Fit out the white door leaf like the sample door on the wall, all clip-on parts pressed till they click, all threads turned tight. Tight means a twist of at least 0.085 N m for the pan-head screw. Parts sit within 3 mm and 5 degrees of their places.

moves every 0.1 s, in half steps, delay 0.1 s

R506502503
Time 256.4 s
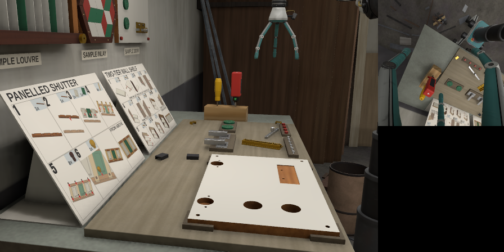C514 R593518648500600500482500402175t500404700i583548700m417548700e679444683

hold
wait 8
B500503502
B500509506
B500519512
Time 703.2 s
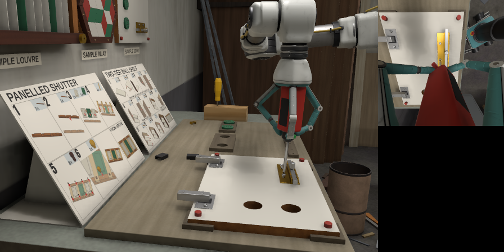C514 R556562453500600501576500435025t500482666i518510666m485509666e555502539

hold
hold
R504506499
hold
hold
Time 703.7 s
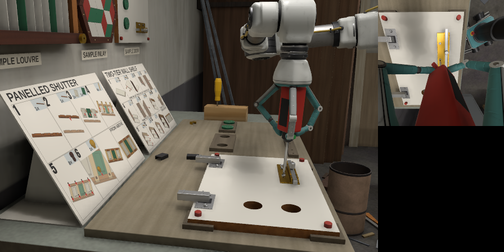C514 R556562453500600501576500435025t500482666i518510666m485509666e555502540

hold
hold
hold
hold
R502506498
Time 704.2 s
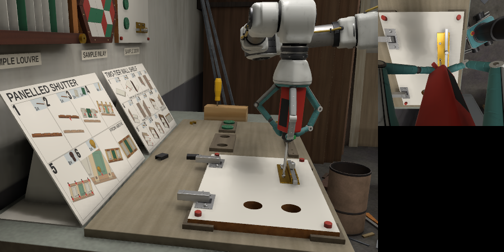C514 R556562453500600501576500435025t500482666i518510666m485509666e555503540

hold
hold
hold
hold
hold
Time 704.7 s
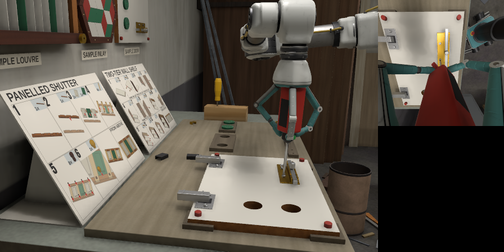C514 R556562453500600501576500435025t500482666i518510666m485509666e555503540

hold
R504506499
hold
hold
hold
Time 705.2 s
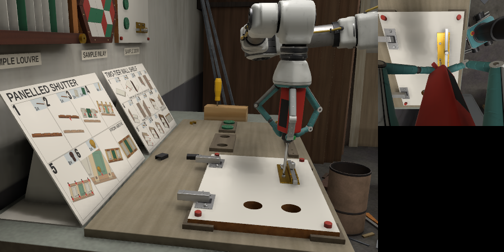C514 R556562453500600501576500435025t500482666i518510666m485509666e555503540

hold
hold
hold
hold
hold
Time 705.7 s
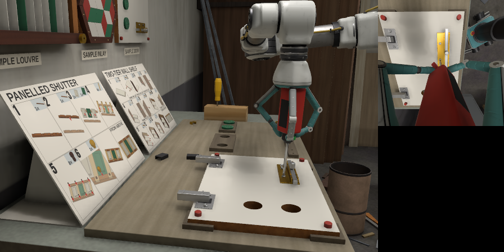C514 R556563453500600501576500435025t500482666i518510666m485509666e555503540

R505506497
hold
hold
hold
R502504498
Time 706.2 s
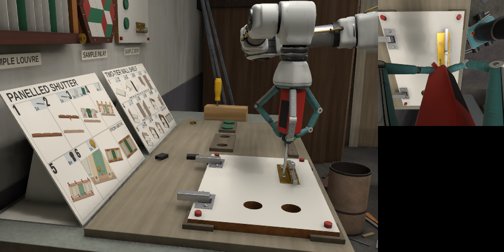C514 R556563453500600501576500435025t500481666i518510666m485509666e555503540

hold
hold
hold
hold
R504504499
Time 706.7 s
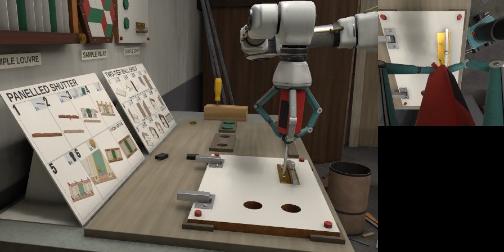C514 R556563453500600501576500435025t500482666i519510666m486509666e555503539

Ri471489481m520484484
R506506499
R506506501
hold
hold
